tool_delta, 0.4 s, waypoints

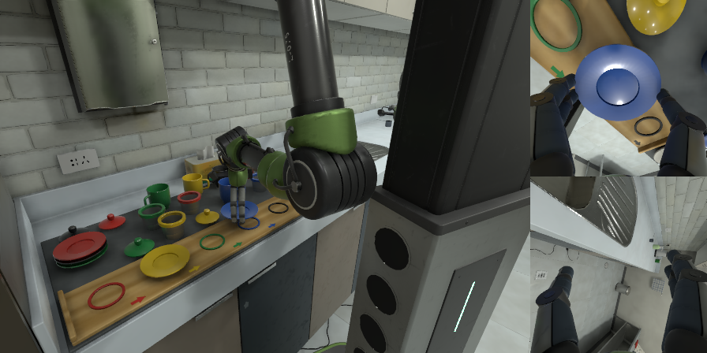R 510 229 1046, 17 52 83, 11 -85 51, 126, tips 0 -75 146, 12 74 147, -12 74 147. L -83 408 713, -1 100 0, -1 0 100, 108, tips 0 63 146, 12 -63 147, -12 -63 148. Base. Camera 482, 0 39 92, 100 1 0

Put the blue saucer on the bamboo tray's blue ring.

R500500500i500500500m500500500 L472497515500499502485t500484502i500514502m500514502 B500500500
